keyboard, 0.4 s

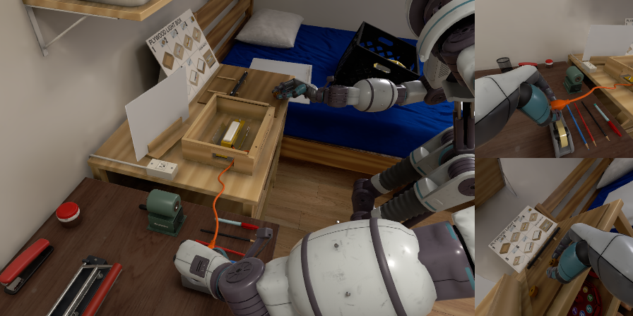R 208 722 1242, -93 21 -29, -30 0 95, 11, tips 22 36 153, 23 80 154, 9 56 79. L -44 671 407, 9 84 53, 96 6 -26, 10, tips 22 -35 153, 24 -75 155, 9 -56 78. Base. Camera 764, 3 66 75, 100 -4 0

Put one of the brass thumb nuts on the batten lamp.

R> a2 r1 w1 i3 l1 x11 L> x10
